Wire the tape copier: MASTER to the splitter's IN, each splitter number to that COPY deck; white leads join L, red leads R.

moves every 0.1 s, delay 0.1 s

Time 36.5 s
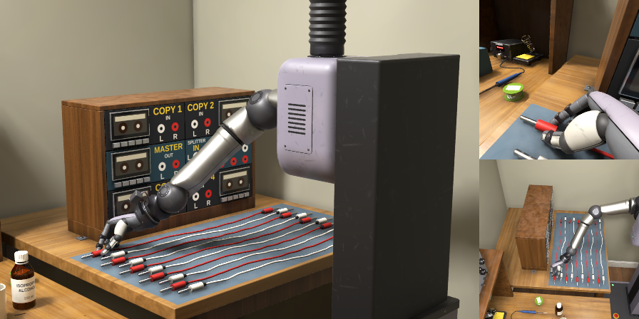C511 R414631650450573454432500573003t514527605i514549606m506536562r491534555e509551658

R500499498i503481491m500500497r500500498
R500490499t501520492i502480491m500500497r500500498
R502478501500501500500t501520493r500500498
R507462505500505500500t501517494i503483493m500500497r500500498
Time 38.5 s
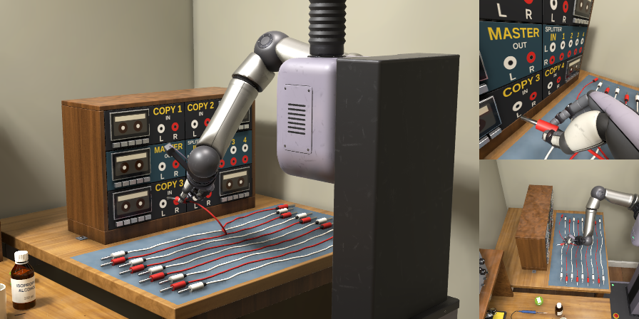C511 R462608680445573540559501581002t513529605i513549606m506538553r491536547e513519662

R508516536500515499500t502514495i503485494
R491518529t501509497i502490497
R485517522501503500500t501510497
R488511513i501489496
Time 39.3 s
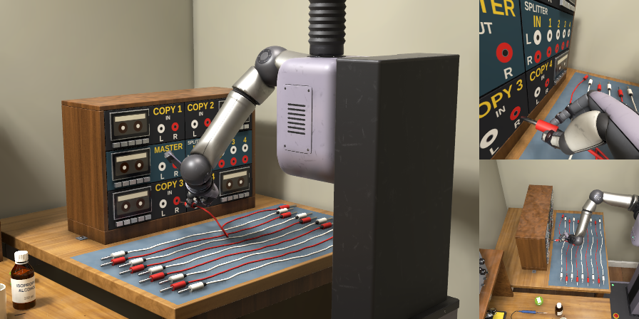C511 R464615695453573549572500569003t513528605i513549606m506537553r491536547e513528664

R498499503
R495500506500501501500
R492500510
R490500511
R489500510
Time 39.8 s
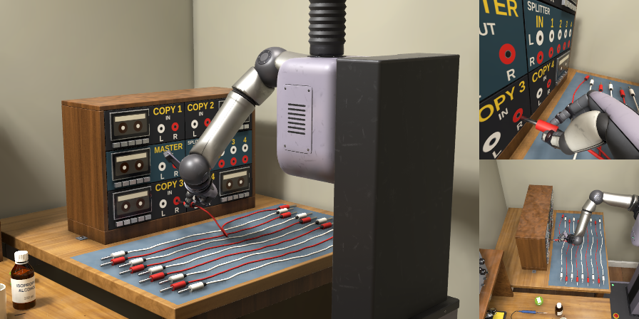C511 R463615696453573550573500569003t513528605i513549606m506537553r491536547e513528664

R490499510
R490499509
R490499509
R490500510t503512496i502488496
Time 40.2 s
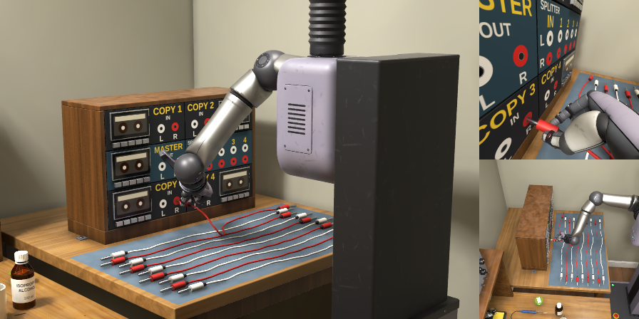C511 R460615700453573550573500568003t513528605i513549606m506537553r491536547e512530664

R490500509t503514495i503486495
R492500508t504516495i503484494
Rt504517494i503482493
R495500504501500501500t505519493i502480492
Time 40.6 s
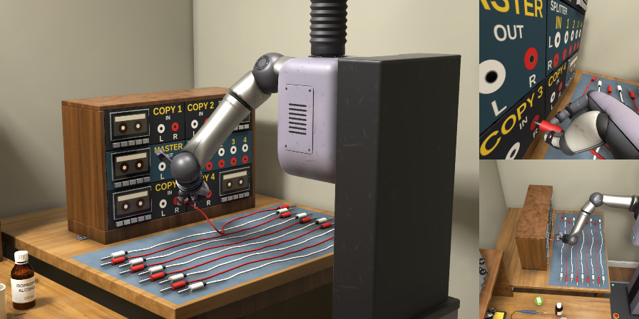C511 R458615702453573550573500568002t512529604i514549606m506537553r491536547e512532663

Rt506520493i502479491
hold
Rt507520493
hold
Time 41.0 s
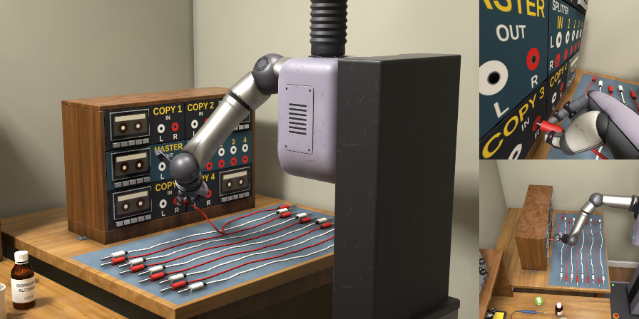C511 R457615702453573550573500568002t511529604i517549606m506537553r491536547e511532663

R498500501500500500500t504510497i499489496
R500500500t500500499i501500500
R501500498t500499500i501501500
Rt500498500i501503500
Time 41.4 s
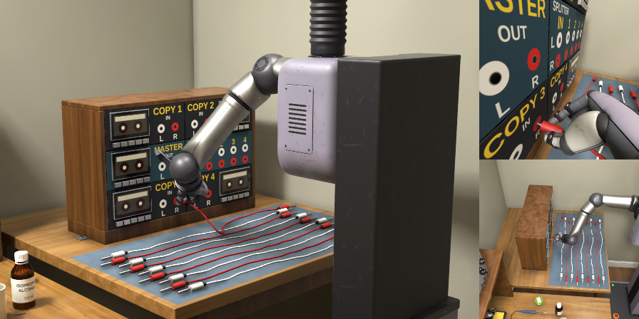C511 R457615702453573550573500568003t511528604i516550606m506537553r491536547e511532663

R503499495t500497500i500503500
R507499492t501496500i499505499m500499502r500499502
R509499489t501498500i497503499m500500505r500499504
R510499488t501500500m500500505r500499504
